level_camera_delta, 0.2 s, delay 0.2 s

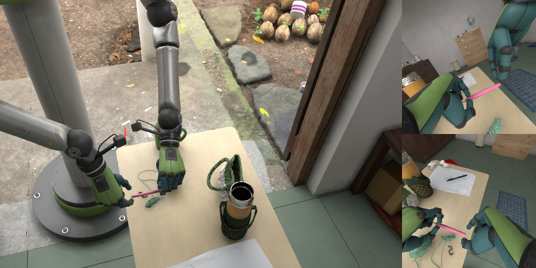R -173 879 561, 34 85 40, 26 32 -91, 12, tips 15 28 124, 15 67 125, 6 44 74, -10 40 66, -21 39 59. L -86 910 588, -16 88 -45, -26 40 88, 0, tips 18 -35 107, 19 -55 108, 6 -43 67, -10 -42 60, -21 -40 54. Camera 1002, 3 74 67, 100 -4 0

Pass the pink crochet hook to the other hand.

R508516505499498500488t500506499i501493499m500500500r500500500l500500500 L500500500t500498499i500503499m500500500r500500500l500500500
